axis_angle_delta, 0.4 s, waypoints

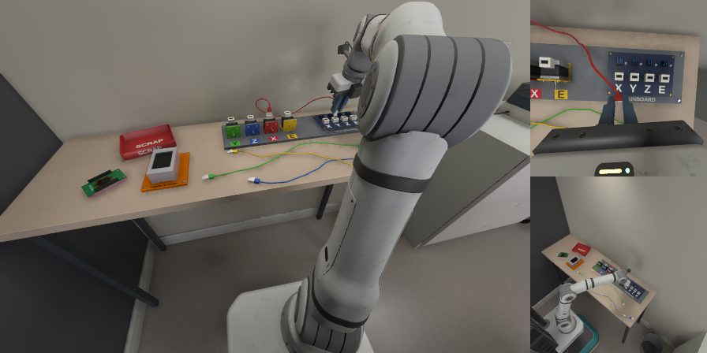R 574 -217 102, 31 -1 -95, 16 -98 7, 13. Base. Head -10 45. Camera 4 135 400, 70 -13 -71, -18 -98 0

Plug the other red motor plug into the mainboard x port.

position: 2.5 -0.2 -1.0; rotation: 0.27 -0.94 -0.23 17.4; gripper: 0.0
base: 0.0 0.0 0.0
